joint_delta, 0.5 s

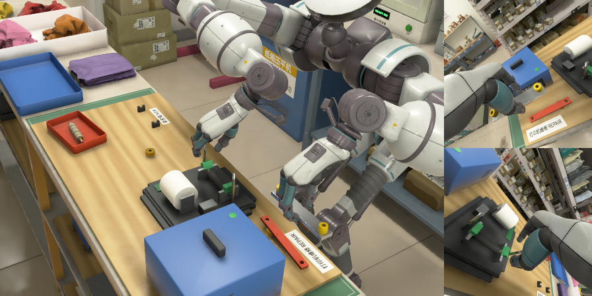R joints 151 11 -101 109 73 -102 89, 672 93 980, 3 -38 -92, 100 -5 6, 25, tips 21 27 153, 22 90 155, 9 54 92. L joints 126 84 -66 119 80 -80 34, 652 442 1034, 0 0 -100, -100 1 0, 25, tips 21 -35 156, 31 -81 157, 4 -81 157. Torso joints 275. Base. Camera 1303 1100 1815, -46 -68 -57, -84 54 3

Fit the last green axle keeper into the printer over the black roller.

R494506496507492503504500t501500500i500500500m500500500 L500499500500500499500485t500462488i499517495m502518493 B500500500
